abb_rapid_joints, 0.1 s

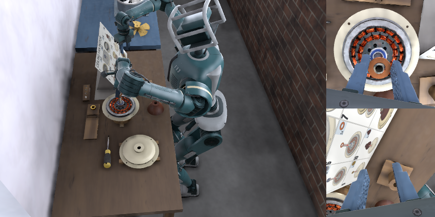R joints 113 60 -105 109 -77 91 -91, 427 -277 230, 1 1 -100, -66 -75 -1, 36. L joints 125 16 -121 109 -74 60 82, 423 34 194, 20 -1 -98, -3 -100 0, 32. Torso joints 349. Base. Camera 158 1118 1371, 1 -64 -76, -100 -6 3
T_ROB_R: MoveAbsJ [113.1,60.1,-104.8,109.2,-77.4,90.7,-91.1], vmax, fine, tool0;
T_ROB_R: g_MoveTo 36.2;
T_ROB_L: MoveAbsJ [124.9,15.6,-121.5,109.4,-74.4,59.8,81.6], vmax, fine, tool0;
T_ROB_L: g_MoveTo 32.4;
Set_torso [349.1];
Set_base [0.0,0.0,0.0];

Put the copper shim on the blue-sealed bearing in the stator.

T_ROB_L: MoveAbsJ [124.5,15.4,-121.9,109.5,-75.1,59.3,82.1], vmax, fine, tool0;
T_ROB_L: g_MoveTo 0.5;
Set_base [-0.1,-0.1,0.0];
